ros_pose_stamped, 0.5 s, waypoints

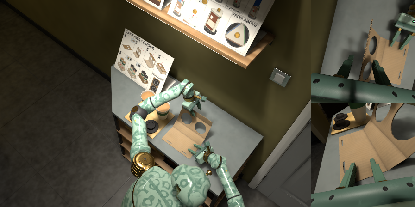R 506 256 17, -8 86 -51, 100 9 1, 36. L 612 374 178, 23 -29 -93, -96 -24 -16, 48. Base. Camera -121 -254 1615, 33 46 -82, 81 -59 -1
right_pose: {position: {x: 0.5062, y: 0.2556, z: 0.0172}, orientation: {x: -0.583, y: -0.642, z: -0.337, w: 0.365}}
right_gripper: {position: 0.0360}
left_pose: {position: {x: 0.6115, y: 0.3743, z: 0.1781}, orientation: {x: 0.766, y: -0.614, z: 0.185, w: 0.043}}
left_gripper: {position: 0.0478}
base: {forward: 0.0000, left: 0.0000, turn_left: 0.000}

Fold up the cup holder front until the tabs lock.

right_pose: {position: {x: 0.5073, y: 0.2547, z: 0.0060}, orientation: {x: -0.588, y: -0.647, z: -0.330, w: 0.356}}
left_pose: {position: {x: 0.6594, y: 0.4123, z: 0.1737}, orientation: {x: 0.759, y: -0.617, z: 0.206, w: 0.012}}
base: {forward: 0.0001, left: 0.0000, turn_left: 0.000}
